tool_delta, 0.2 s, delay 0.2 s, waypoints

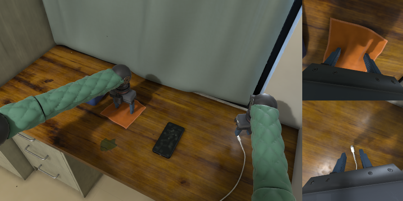R 387 845 599, -1 98 17, 100 0 8, 40. L -117 888 765, 0 100 0, 89 0 -45, 71. Camera 1638, 1 74 68, 100 -1 0

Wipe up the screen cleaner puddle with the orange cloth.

R500500501 L497500504500500499477
